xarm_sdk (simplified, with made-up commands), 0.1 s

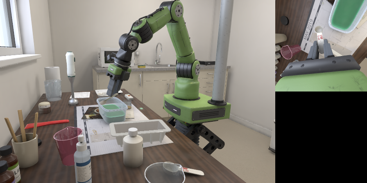R 457 96 185, 28 -20 -94, -81 -57 -12, 21. Camera 603 873 367, -31 -93 -22, -95 32 1
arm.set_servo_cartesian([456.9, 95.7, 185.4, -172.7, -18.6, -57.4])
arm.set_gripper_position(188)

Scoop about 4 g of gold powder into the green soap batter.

arm.set_servo_cartesian([447.0, 31.3, 193.6, -173.5, -10.8, -60.5])
arm.set_gripper_position(103)
